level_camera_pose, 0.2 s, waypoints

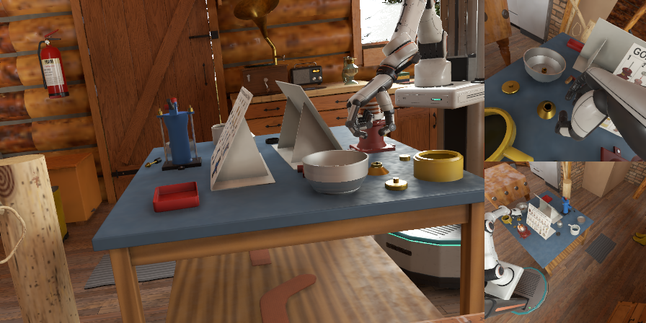R 365 272 1251, 4 97 -23, -99 2 -12, 17, tips 24 39 155, 24 94 157, 9 62 105, -14 57 94, -31 55 85. Base. Camera 1097, -3 23 97, 99 11 0
R591568563504597477401502488017t500500500i500500500m500500500r500500500l500500500 B500500500

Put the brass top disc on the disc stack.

R589577556501598479400500497017l501500499
